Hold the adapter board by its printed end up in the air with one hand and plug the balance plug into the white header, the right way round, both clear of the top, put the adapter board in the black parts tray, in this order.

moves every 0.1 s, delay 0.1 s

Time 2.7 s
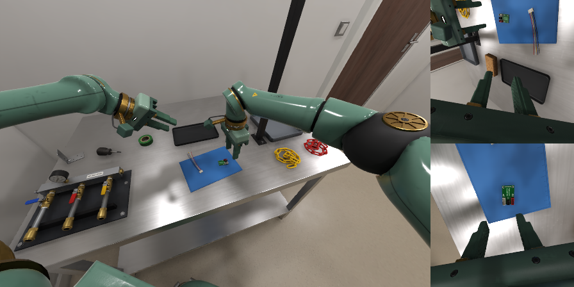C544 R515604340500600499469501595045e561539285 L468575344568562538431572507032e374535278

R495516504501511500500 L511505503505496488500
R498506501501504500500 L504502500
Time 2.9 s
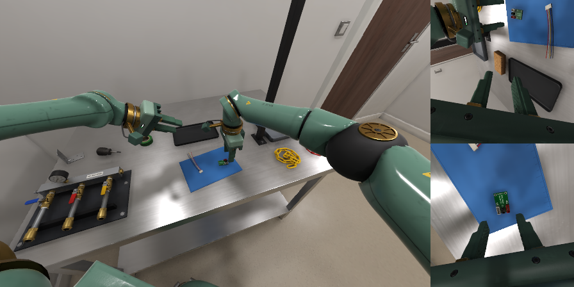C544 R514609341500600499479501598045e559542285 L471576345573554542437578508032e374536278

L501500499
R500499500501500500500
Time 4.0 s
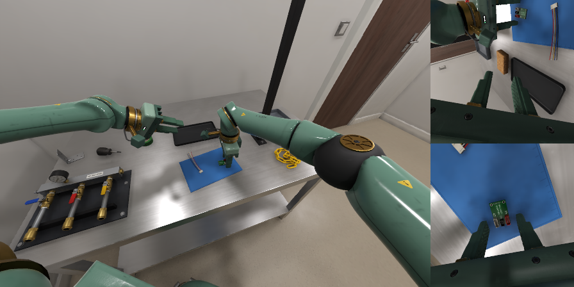C544 R512617341500600500482500598045e556547285 L471576345573553543438578508032e374536278

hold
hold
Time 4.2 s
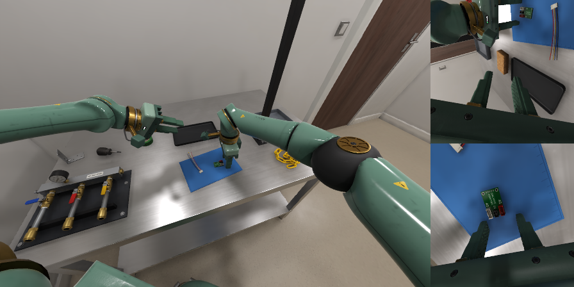C544 R513618341500600500482500598045e556548285 L471576345573553543438578508032e374536278

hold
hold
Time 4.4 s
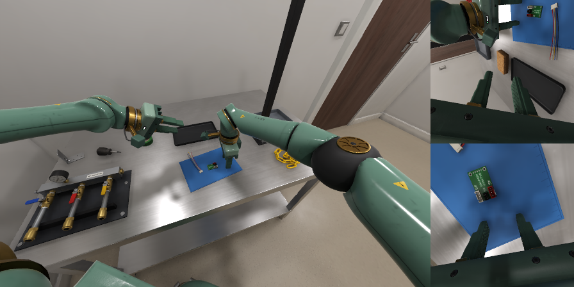C544 R513618341500600500482500598045e556548285 L471576345573553543438578508032e374536278

R498488498500499500500 L501499510
R494477497500498500500 L501499520
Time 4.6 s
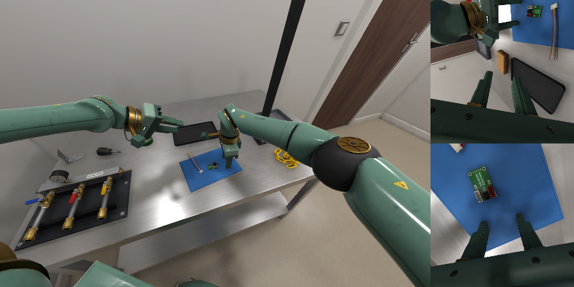C544 R512617341500600500482500598045e557547285 L471576345573553543438578508032e374536279

R487479494500496500500 L501500521
R482486491500495500500 L500500516
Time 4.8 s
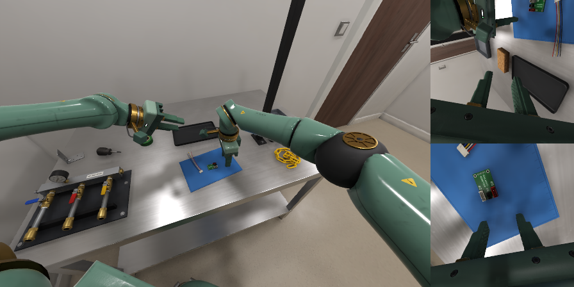C544 R511612340500600500480500598045e556544285 L472576350573553543438578508032e376535282

R487492493 L500499508
R495497497
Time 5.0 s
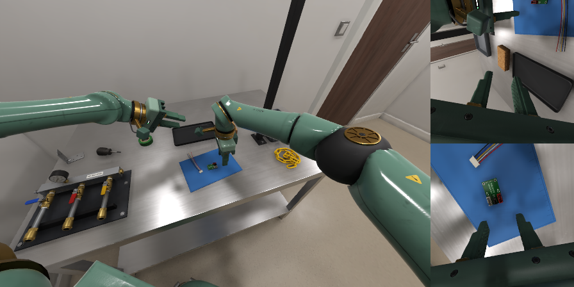C544 R507610338500600500476500597045e555543285 L472577353573553542438578508032e377535283

hold
hold
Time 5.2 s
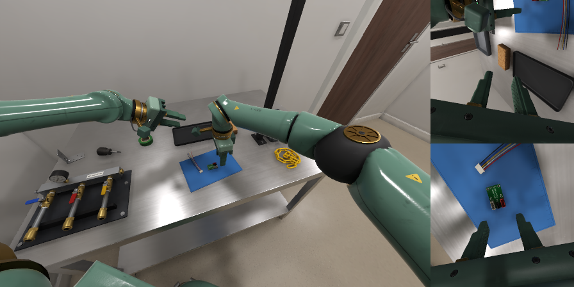C544 R506609338500600500476500597045e555543285 L472576354573553543438578508032e377535284

hold
hold
hold
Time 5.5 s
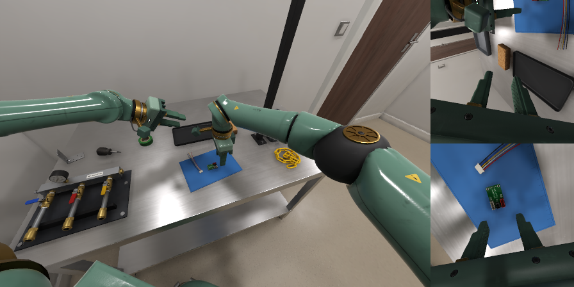C544 R506609338500600500476500597045e555543285 L472576354573553543438578508032e377535284

L499499499
hold
L500499499
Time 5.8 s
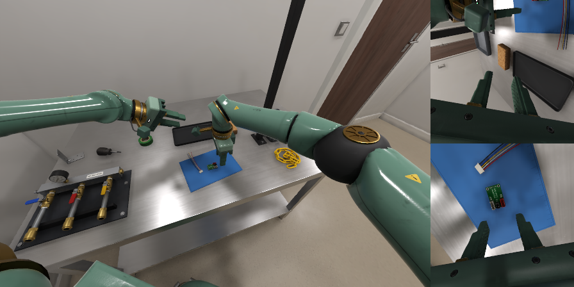C544 R506609338500600500476500597045e555543285 L471576354573553543438578508032e377535283

hold
hold
R495505498500499500500
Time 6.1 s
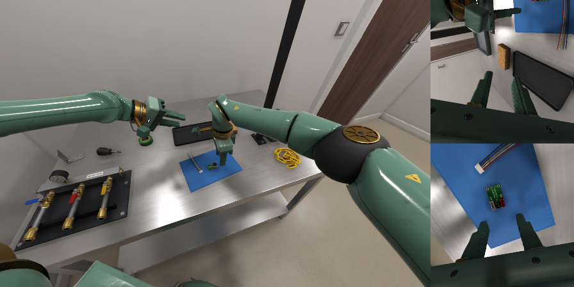C544 R506609338500600500476500597045e555543285 L472576353573553543438578508032e377535283

R491510496500498500500
R489512495500498500500
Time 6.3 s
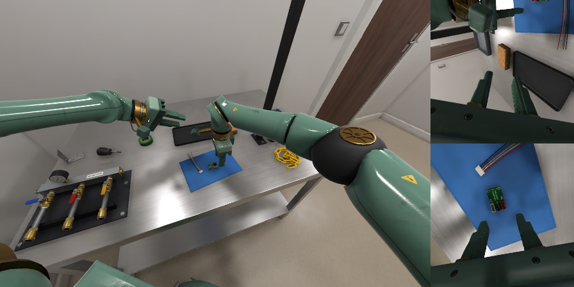C544 R504612337500600500475500597045e553544285 L472576353573553543438578508032e377535283

R490512495500498500500
R494511497
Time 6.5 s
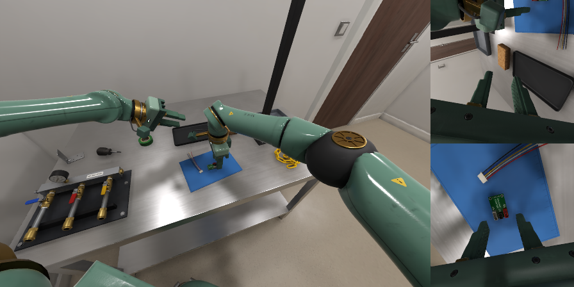C544 R502615336500600500473500596045e551546285 L472576353573553543438578508032e377535283

R497510498
R500507499
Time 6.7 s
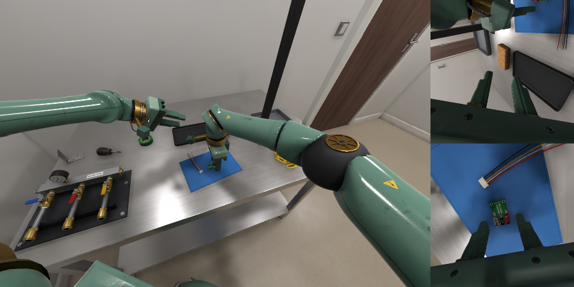C544 R501616336500600500473500596045e550547285 L472576353573553543438578508032e377535283

R501504500
hold
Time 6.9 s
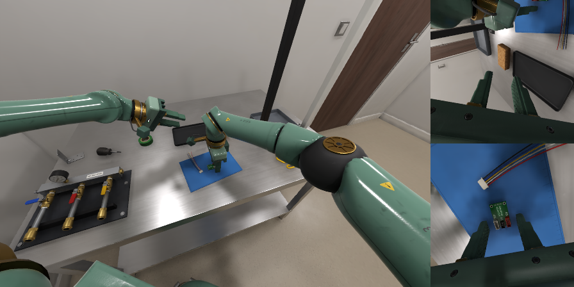C544 R501618336500600500473500596045e550548284 L472576353573553543438578508032e377535283

hold
hold
R500500500500500500460
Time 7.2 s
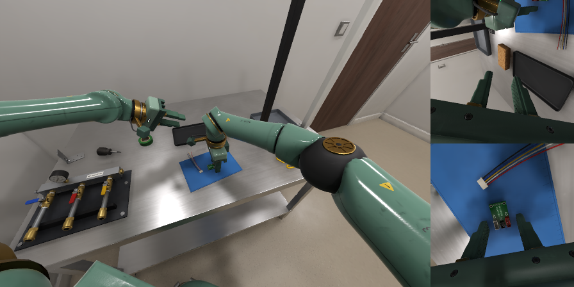C544 R501618336500600500473500596045e550548284 L472576353573553543438578508032e377535283

R500500500500500500460
R500500499500500500470
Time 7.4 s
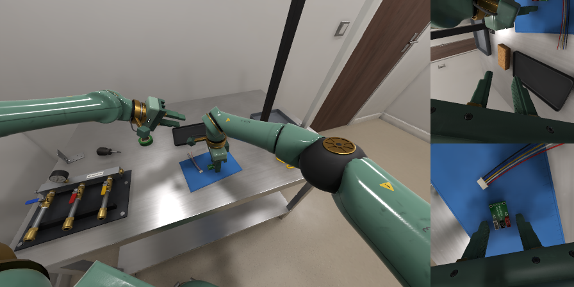C544 R501618336500600500473500596024e550548284 L472576353573553543438578508032e377535283

hold
R500496500500499503500 L506501499501500501500e503493505
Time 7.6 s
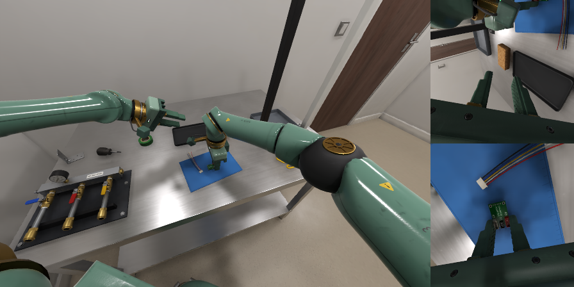C544 R501618336500600500473500596024e550548284 L472576353573553543438578508032e377535283

R499488503502499507500 L517505498503500504500e510490513
R501477512505497516500 L528508497504501506500
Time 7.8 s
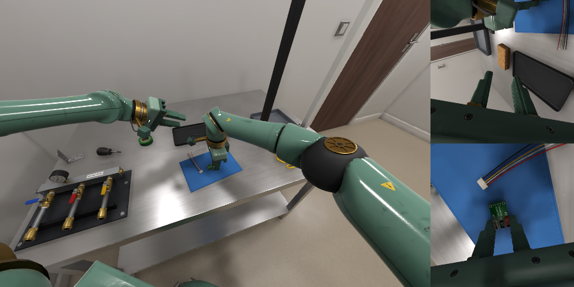C544 R501617336498600500472499596024e552548285 L473577353573553543438578508032e378533284

R504468524509495527500e549507498 L534511495504501506500
R506464533511494535500 L537512496504500506500
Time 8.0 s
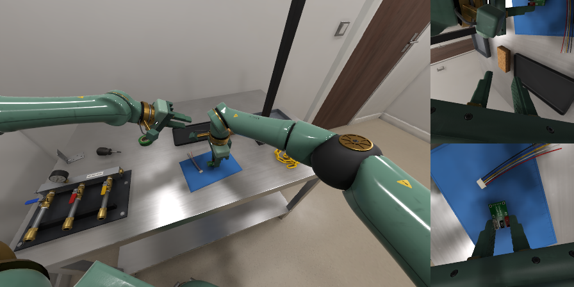C544 R501611340482598505470490595024e564548285 L480580353570556544434574512032e384531292

R507463538512494537500 L538512498505500506500
R505466533511495534500 L531511500505500505500
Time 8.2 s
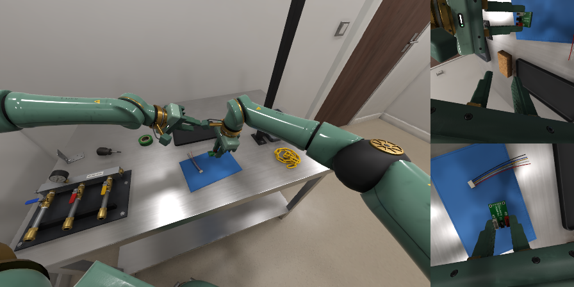C544 R502605346463592510470478593024e569550284 L487582352568558545431571514032e387531295

R500472520510496528500 L521510503503500503500
R497481509507497519500 L511507504502500502500
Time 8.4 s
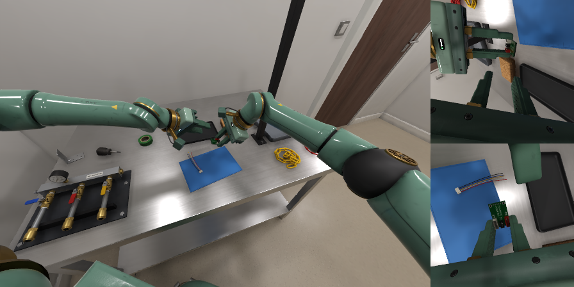C544 R503597353440579514474463589024e573554282 L494584352566559547428567516032e392533300

R498491503503499509500 L504503501
hold
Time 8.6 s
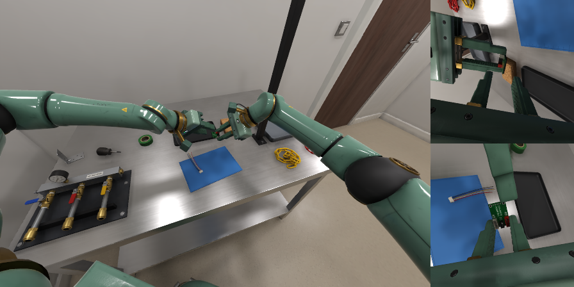C544 R503592355427567517478454586024e575558281 L497587353565559548427566517032e395534303

hold
R500500500
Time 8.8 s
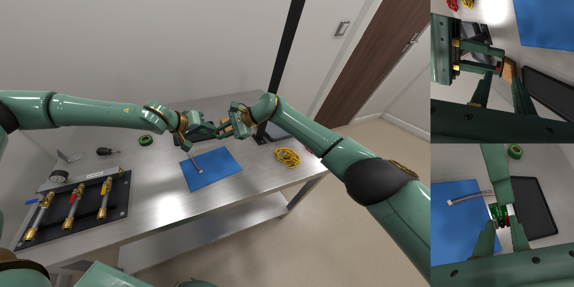C544 R503592355427566517479454586024e576558281 L497587353565559548427566517032e396534303

hold
hold
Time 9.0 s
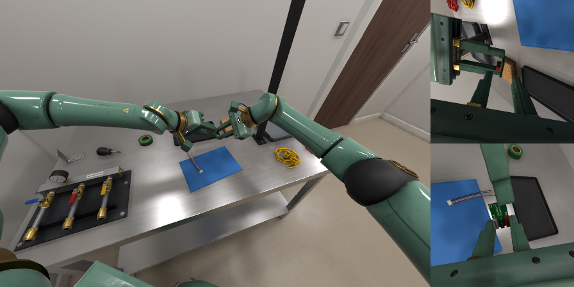C544 R503592356427566517479454586024e575558281 L497587353565559548427566517032e395534303

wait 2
R499499499
R499498498
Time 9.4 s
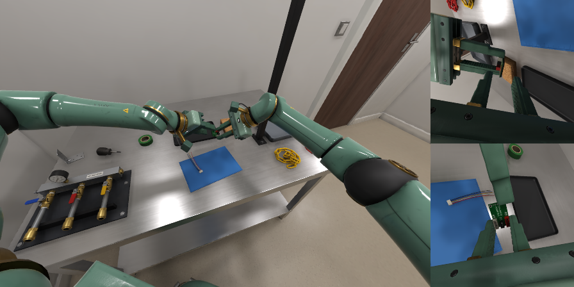C544 R503592356427566517479454586024e575558281 L497587353565559548427566517032e395534303

hold
hold
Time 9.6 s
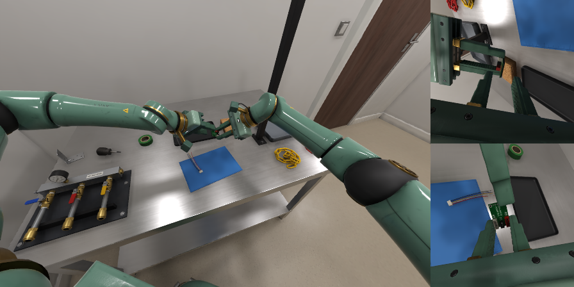C544 R502592355427566517479454586024e576558281 L497587353565559548427566517032e395534303

hold
R500500500 L507504499499500500500
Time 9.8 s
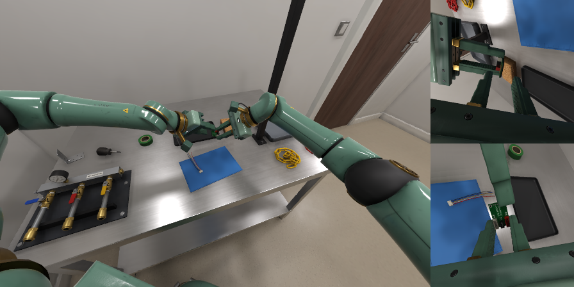C544 R502592355427566517479454586024e576558281 L497587353565559548427566517032e395534303

L513508499498500500500
L511507500
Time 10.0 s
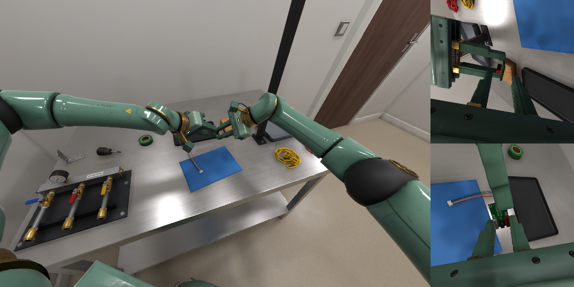C544 R502592355427566517479454586024e576558281 L499588353565560548427566517032e397535304

L505503501
L501501501
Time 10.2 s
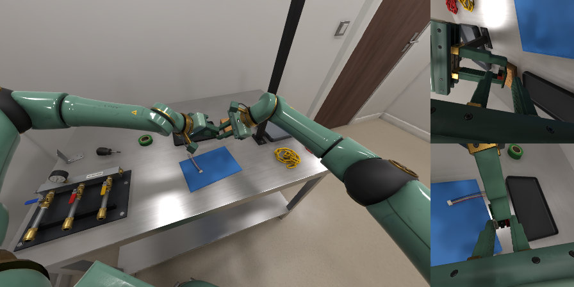C544 R502592355427566517479454586024e575558281 L501589353565560547427566516032e399536306

hold
hold
L500499499500500500468
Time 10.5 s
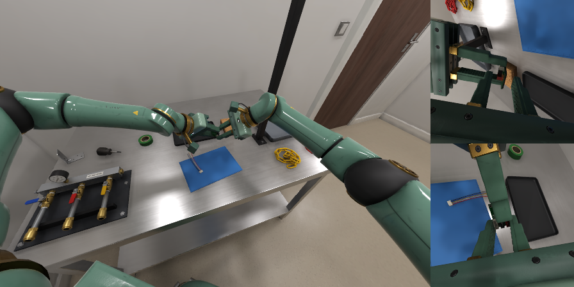C544 R502592355427566517479454586024e576558281 L501590353565560547427566516032e399536306

hold
hold
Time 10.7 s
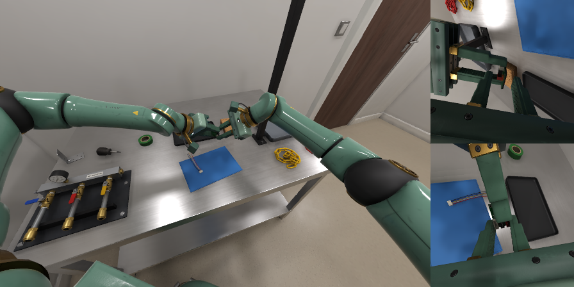C544 R502592355427566517479454586024e576558281 L501590353565560547427566516005e399536306

hold
hold
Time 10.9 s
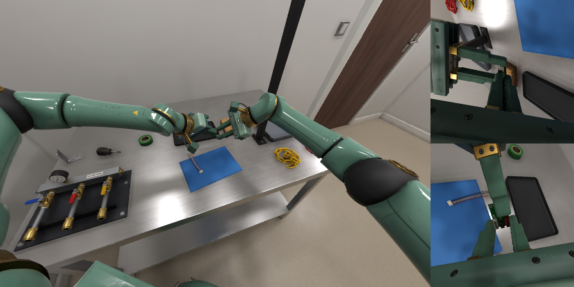C544 R502592355427566517479454586024e576558281 L501590353565560547427566516002e399536306

hold
R500499499501500500514
hold
R500500499500500500500
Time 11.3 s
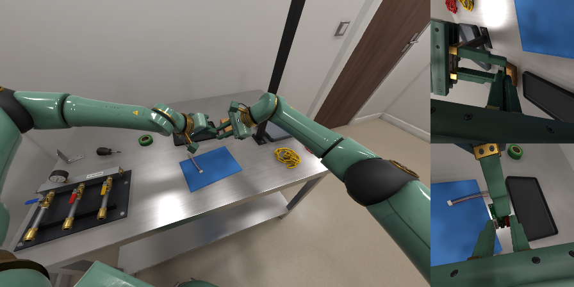C544 R502592355427566518479453586038e576558281 L501589353565560547427566516002e399536306

hold
R504500501 L497497497
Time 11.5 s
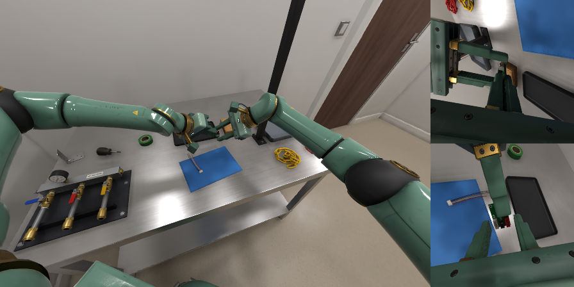C544 R502592355427566518479453586038e576558281 L501589353565560547427566516002e399536306

R511499503 L492492493
R514500501501498499500 L490490493498499499500e491491493
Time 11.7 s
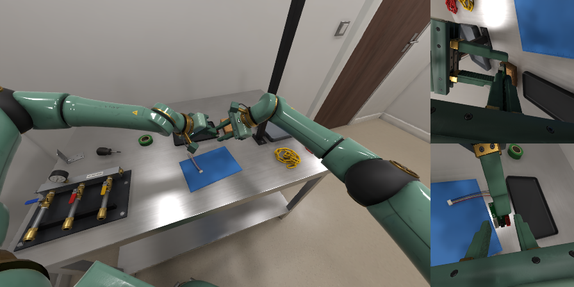C544 R504592356427566517479453586038e577558281 L500589352565560547427566516002e397535304

R511503497504493497500 L492493495495498498500
R502506490509485492500 L491496499490495494500
